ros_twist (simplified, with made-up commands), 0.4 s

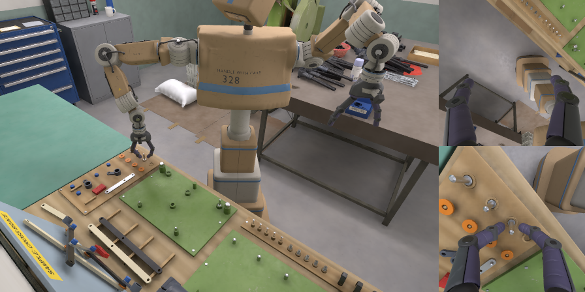R 135 -473 29, 0 0 -100, -10 100 0, 22, tips 0 -20 146, 0 19 147. L 445 308 434, 0 0 -100, 0 -100 0, 126, tips 0 75 146, 0 -74 147. Base. Camera 1176 -151 900, -79 3 -61, 2 100 3

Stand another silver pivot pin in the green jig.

right_twist: {linear: {x: 0.000, y: 0.000, z: -0.001}, angular: {x: 0.00, y: 0.00, z: 0.00}}
right_gripper: {position: 0.009}
right_thumb: {thumb_x: 0.000, thumb_y: 0.019, thumb_z: 0.000}
right_index: {index_x: 0.000, index_y: -0.019, index_z: 0.000}
left_twist: {linear: {x: 0.000, y: 0.000, z: 0.000}, angular: {x: 0.00, y: 0.00, z: 0.00}}
left_gripper: {position: 0.126}
left_thumb: {thumb_x: 0.000, thumb_y: 0.000, thumb_z: 0.000}
left_index: {index_x: 0.000, index_y: 0.000, index_z: 0.000}
cmd_vel: {linear: {x: 0.000, y: 0.000}, angular: {z: 0.000}}
